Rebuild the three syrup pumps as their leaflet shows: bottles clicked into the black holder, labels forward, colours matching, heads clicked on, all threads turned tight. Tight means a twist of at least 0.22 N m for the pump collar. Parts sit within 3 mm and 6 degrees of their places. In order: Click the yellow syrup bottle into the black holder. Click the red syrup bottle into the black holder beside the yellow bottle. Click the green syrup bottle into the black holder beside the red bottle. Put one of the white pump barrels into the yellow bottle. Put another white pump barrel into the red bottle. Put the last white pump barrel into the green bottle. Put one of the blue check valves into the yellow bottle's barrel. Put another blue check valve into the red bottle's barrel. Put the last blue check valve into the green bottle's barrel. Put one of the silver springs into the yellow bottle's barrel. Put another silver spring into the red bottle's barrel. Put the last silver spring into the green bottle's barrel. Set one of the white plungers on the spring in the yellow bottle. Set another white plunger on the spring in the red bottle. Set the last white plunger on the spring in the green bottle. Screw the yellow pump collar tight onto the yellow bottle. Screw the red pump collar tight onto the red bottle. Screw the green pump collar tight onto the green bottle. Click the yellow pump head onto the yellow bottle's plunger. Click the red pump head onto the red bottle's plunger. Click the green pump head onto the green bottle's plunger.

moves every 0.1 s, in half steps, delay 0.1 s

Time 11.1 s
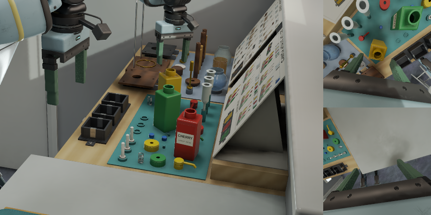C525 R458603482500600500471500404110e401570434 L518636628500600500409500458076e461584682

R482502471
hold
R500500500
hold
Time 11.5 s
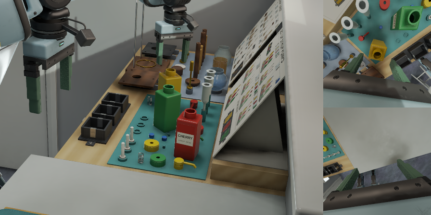C525 R453604475499600500471500404110e394573430 L518636628500600500409500458076e461584682

L500502500
L500514500
L498530499
L498542499
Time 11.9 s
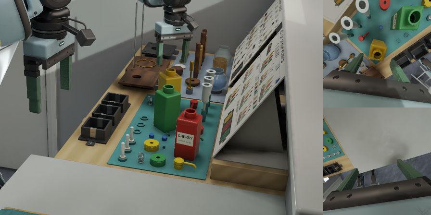C525 R453603475499600500471500404110e394573430 L518637628500600500409500458076e462584682

L500546500
L500546500
L498540499
L499532497
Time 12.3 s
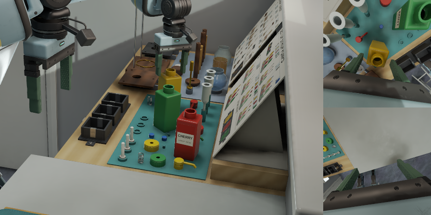C525 R453603475499600500471500404110e394573430 L517648628500600500409500458076e462588682

L500522500500500500471
L500510500
hold
hold
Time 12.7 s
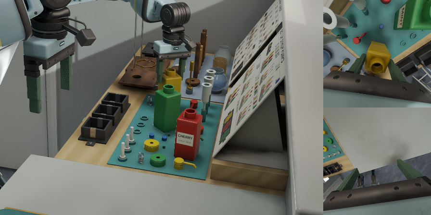C525 R453603475499600500471500404110e395572430 L517652628500600500409500458058e462589682

L500498500
L500484500
L496468500500496500500
L479452497499486502500
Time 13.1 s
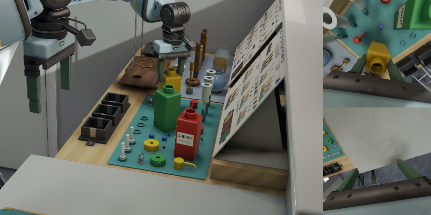C525 R453603475499600500471500404110e395573430 L517650628500600500409500458057e462588682

L456444496499472502500
L428454493498454503500e468486532
L404468491496438507500e460494537
L388482491496428511500e456504540
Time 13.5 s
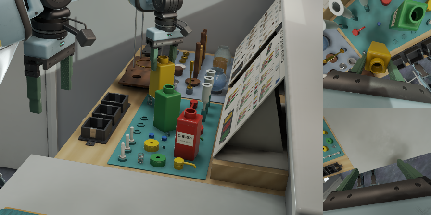C525 R453603475499600500471500404110e394572430 L508640627499600499420499440057e458586686

L385490491497426512500e456508537
L394500492499432513500e460510533
R500500500 L410506492500442512500e467510525
L439510493499460509500e478510518
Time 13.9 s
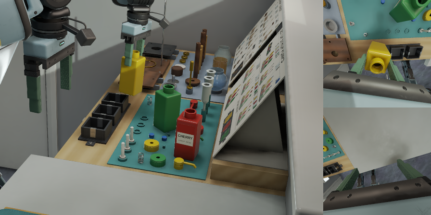C525 R453603475499600500471500404110e394572430 L485638625494600495461493408057e448588694

L465510496500478504500e487506511
L485508498e494504503
Re497494501 L496504500499498502500e499500502
L500502500
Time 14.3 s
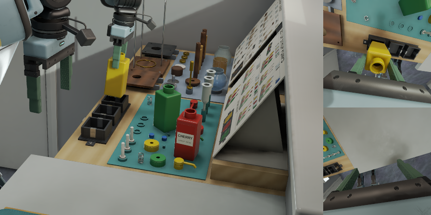C525 R453603475499600500471500404110e395572430 L476640624491599494480492402057e445589696

hold
hold
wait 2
L502500501501500498500
L502504501
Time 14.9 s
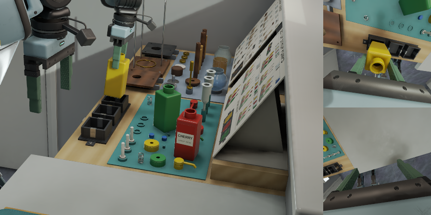C525 R453603475499600500471500404110e394572430 L476640624491599493481492402057e444589696

L502506501
L501508503
L501508503
L500506500
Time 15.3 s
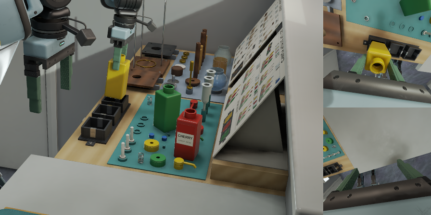C525 R453603475499600500471500404110e394572430 L476642625491599494481492402057e444589696

L502506501
L505506503
L507506504
L505506503
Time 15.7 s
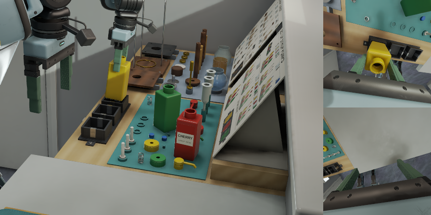C525 R453603475499600500471500404110e394572430 L477643625491599494481492402057e444590696

L502506501502500497500
L498508499503500495500
L497508498504500493500
L497508498504500493500
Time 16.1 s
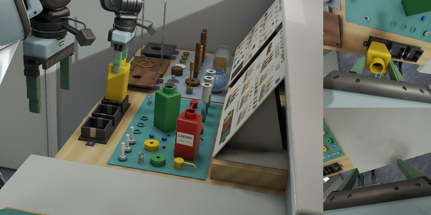C525 R453603475499600500471500404110e394572430 L476645625492600495481493402057e444590696

L495508497504500493500
L496510495504500493500
L496508495503500495500
L496508495503500495500
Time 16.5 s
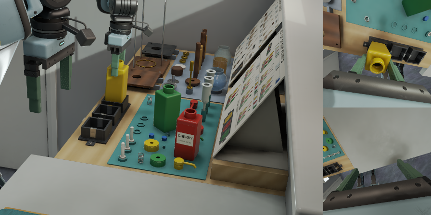C525 R453603475499600500471500404110e394572430 L475646624497600497481497402057e445590696

L497508498503500495500
L497508498503500495500
L497510498502500497500
L498512499
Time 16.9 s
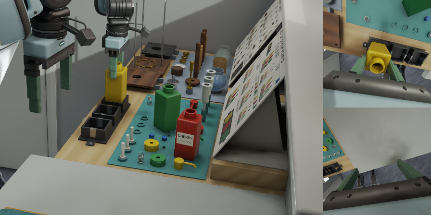C525 R453603475499600500471500404110e394572430 L475648624500600500481500402057e445590696

L500512500
L500510500
L498510499
L498510499
